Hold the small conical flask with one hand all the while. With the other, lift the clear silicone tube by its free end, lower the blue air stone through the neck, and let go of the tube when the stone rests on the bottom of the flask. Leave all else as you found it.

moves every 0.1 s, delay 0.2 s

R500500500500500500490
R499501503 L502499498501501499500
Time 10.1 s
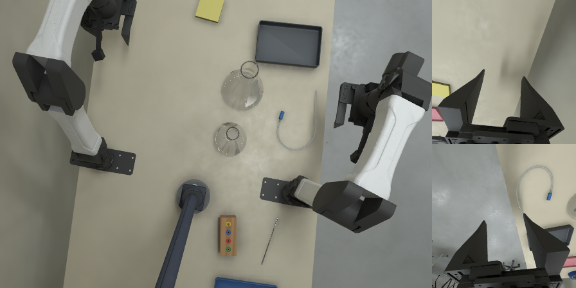C585 R591708281499600499402499518075 L431717343500600498401501517075

R497503508501499500490 L506497494502504496500
R495506515503498499500 L512493490503507493500
R493509522504498499491 L518489486505510490500
R491513526504498499500 L522487483507513488500
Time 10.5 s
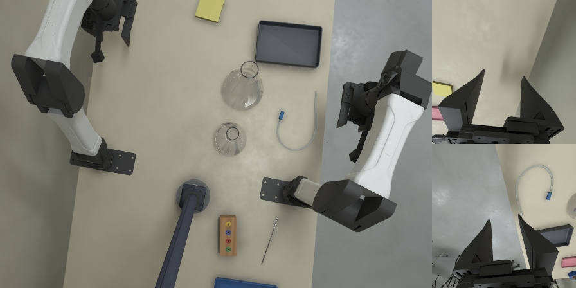C585 R591708283499600500401499517055 L433717342503600499402504520075

R490516527504498500490 L523488480507514487500
R489518527505497500500 L524489479507514486500
R490519526505497500500 L524489478507514486500
R490520524505497500500 L524488479507514486500
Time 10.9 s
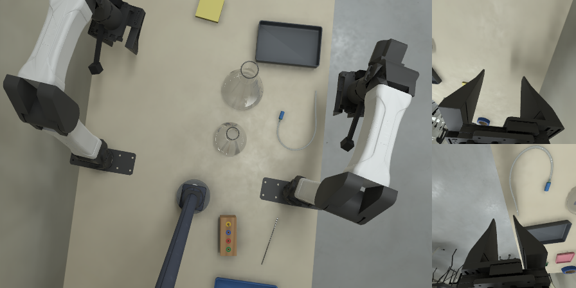C585 R587713293500600506401499514036 L441713335520598505409516537075

R490521523505497500500 L525487479507514487500
R490523521505497499500 L525488479507514487500
R492525520504498499500 L526489478507515486500
R493526517504498500500 L526490478507515486500
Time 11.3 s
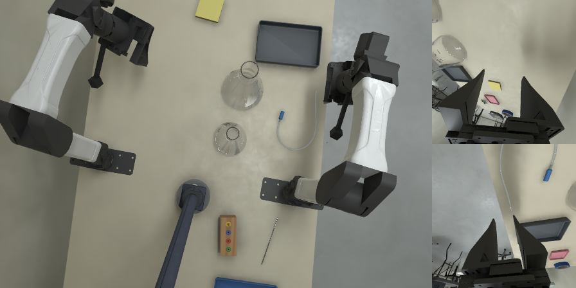C585 R583722303501599514400500509036 L452707326541591509423529557075

R494525514504498500500 L526490478508514486500
R495521510503498500500 L526490478508514486500
R496517508502498500500 L526490478507514486500
R498511505 L526491478507515487500
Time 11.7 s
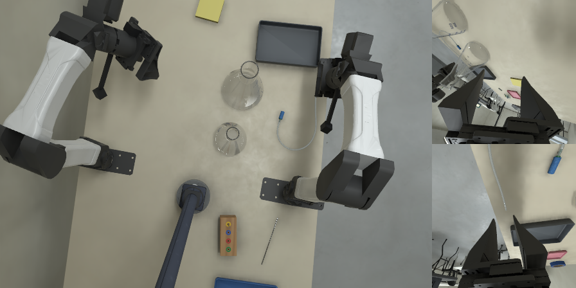C585 R581730308501598519400500506036 L461704319557582508440534572075

L526492477507515486500
R499503500500500500500 L526491477507514486500
R498503500 L525491477507514486500
L526491477507515486500
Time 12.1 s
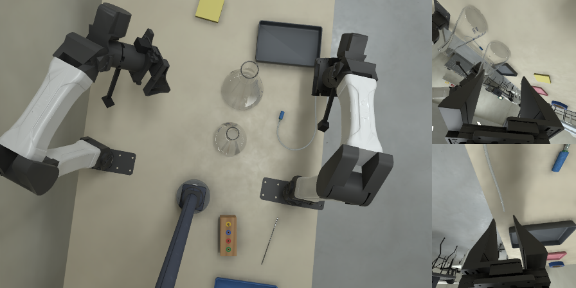C585 R581733310501598520400500505036 L472700309573568502464536586075

L525493478507514487500
L526493477507514486500
L525494476507514486500
L525494476507515486500
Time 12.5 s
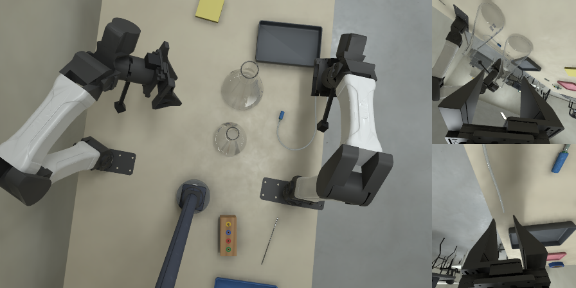C585 R581733310501598520400500505036 L483697301584554493488532594075

L525494477507515487500
L525494478507514487500
L526495478507514486500
L526496477506514486500
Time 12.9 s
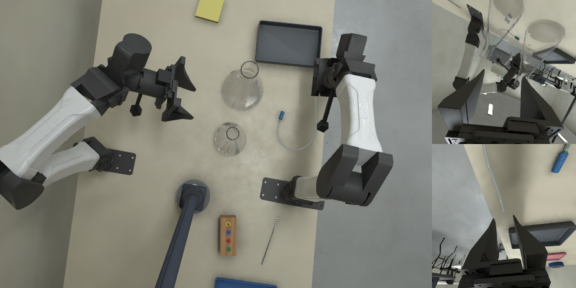C585 R581733310501598520400500505036 L492695293589541482509524597075

L525496476506515486500
L523498478506514488500
L521500480506512489500
L517502483504510491500
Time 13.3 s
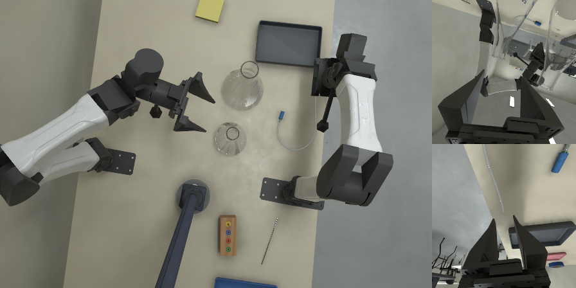C585 R581733310501598520400500505036 L502693285591526468530510595075

L513502487503508494500
L508501492502505496500
L504501496501503498500
L501501498
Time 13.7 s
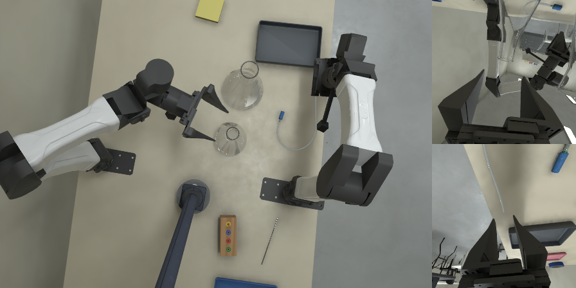C585 R581733310501598520400500505036 L508693279589518458542501591075

hold
hold
R499503500 L504507498
R500506500 L509516496499501499500
R500512499500501500500 L514528493498500498500
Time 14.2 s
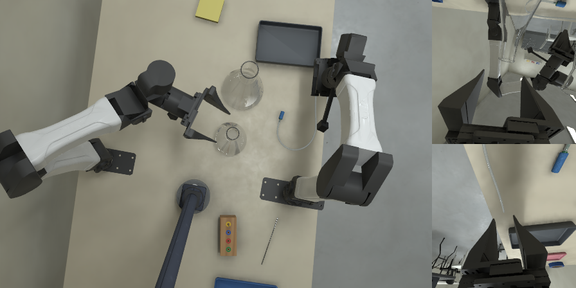C585 R581733310501598520400500505036 L509693278589517457544499590075

R501517498 L517537492498500498495
R501520498500501500500 L517537492498500498500
R502520499500502500500 L513530493498500498495
R501517499 L508519495
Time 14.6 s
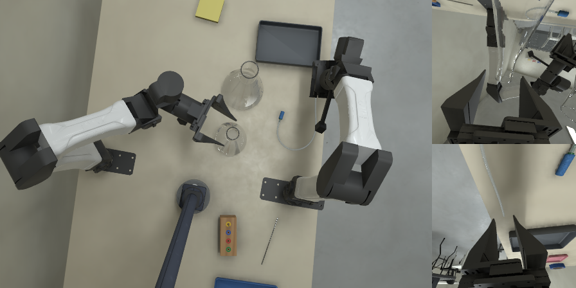C585 R581738309501598521400500506036 L515704276589514457544500590070

R501513499 L503510497500500500495
R501511499 L501504499500500500500
R501511499 L500503499500500500495
R501509498
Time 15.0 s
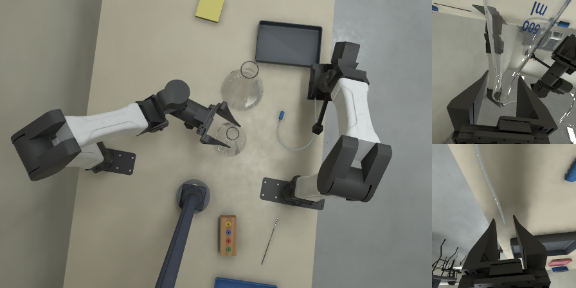C585 R582743309502598521400500507036 L517710275589512456544500590060

L500503500499500501495
R501504499499501500495
L500502499500500501495
R502504499499501500495
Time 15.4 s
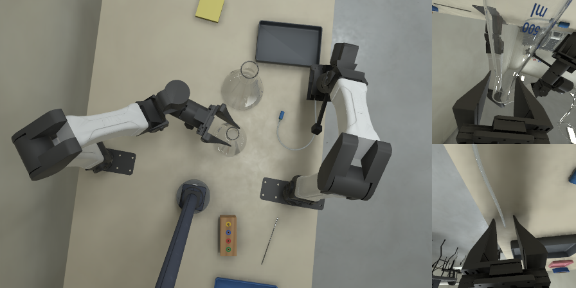C585 R582745309502598521400500507036 L517710275589512456544500590050

L500501500500500500495
R502504499500500499495
L500500500500500500495
R503504499499500500495
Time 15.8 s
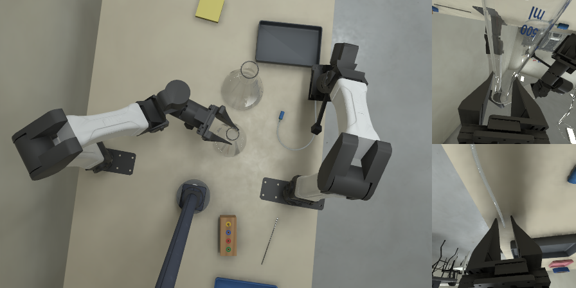C585 R581745309501598521400499508022 L517711275589512456544500590040

hold
R503504499499500499495
L500501499500500500495
R503504498499501498497
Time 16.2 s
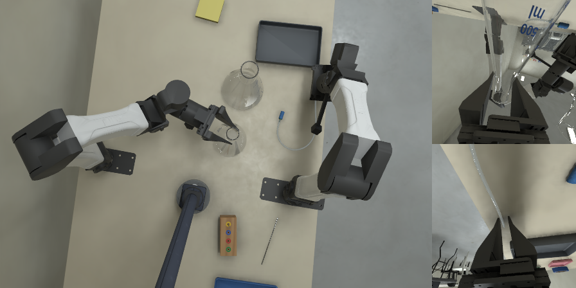C585 R581745309500598521400498507012 L517710275589512456544500590039

hold
R505504498499500499497
hold
R503504499499500498500
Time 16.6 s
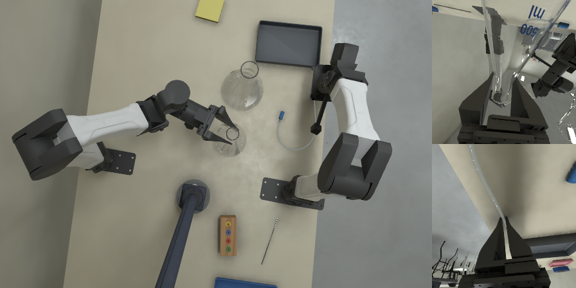C585 R581745309500598521400498508004 L517711275589512456544500590039

hold
R504504498499501498497
hold
hold
R503494498502498500505
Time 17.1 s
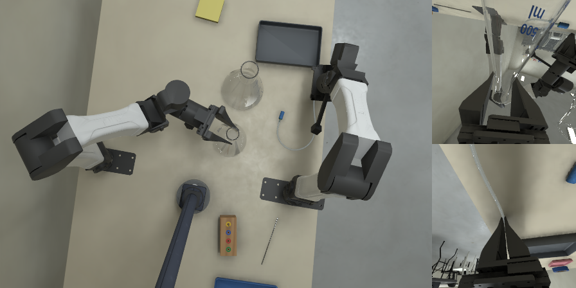C585 R581745309500598521400498508003 L517711275589512456544500590039

R502481498505497501500
R498465498509495503500
R493453497512493505500
R488444497515492507500
R484439497516491508500
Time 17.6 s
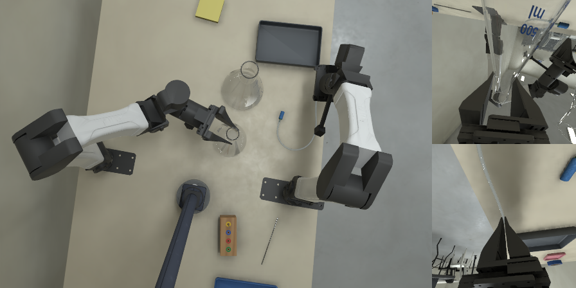C585 R581738309497596527400496504004 L517711275589512456544500590039

R480439495516491508500
R478439494516491508500
R477440493516490508500
R477440493516490508500
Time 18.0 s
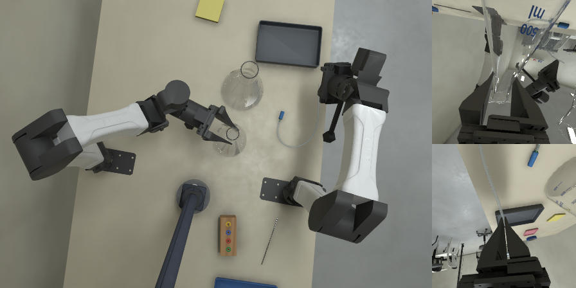C585 R574713307482586547402485488004 L517711275589512456544500590039

R478440493516491508500
R478440493516491508500
R477440493516491508500
R476440493516491508500
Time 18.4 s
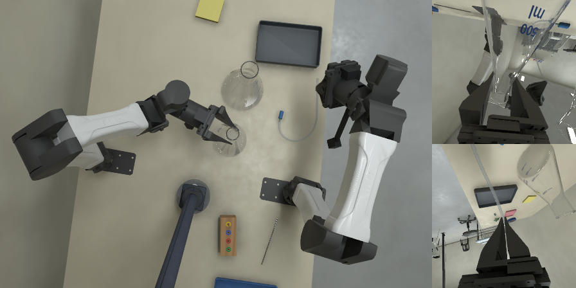C585 R566693305468573560406480474004 L517711275589512456544500590039

R475441492516491508500
R474442492516491508500
R473441492516491508500
R472442491516490508500
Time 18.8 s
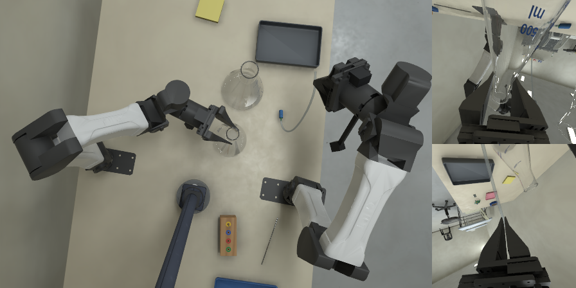C585 R557670303453555569412477458004 L517711275589512456544500590039

R471443490516490508500
R471444489516491507500
R470443488517491508500
R469443487517490508500
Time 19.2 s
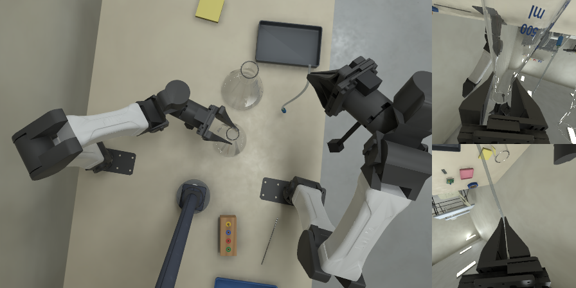C585 R547648300439534571421478443004 L517711275589512456544500590039

R469444485517490508500
R468445482517491507500
R467449478517491507500
R465453475517491508500
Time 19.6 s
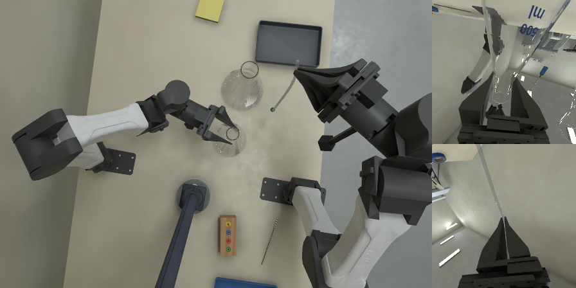C585 R534625295426509567432485428004 L517711275589512456544500590039

R466463472515492507500
R469473471514494506500
R476483475511496505500
R483490481508497504500
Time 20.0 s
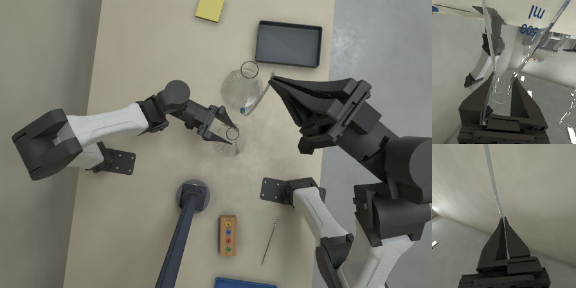C585 R520608285418488557444494418004 L517711275589512456544500590039

R491495490505499502500
hold
hold
hold
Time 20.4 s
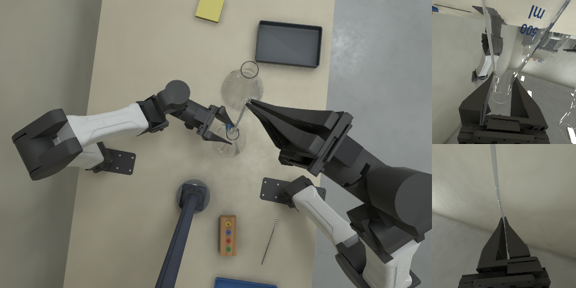C585 R514605278417480551448499415004 L517711275589512456544500590039

hold
hold
R500499500
hold
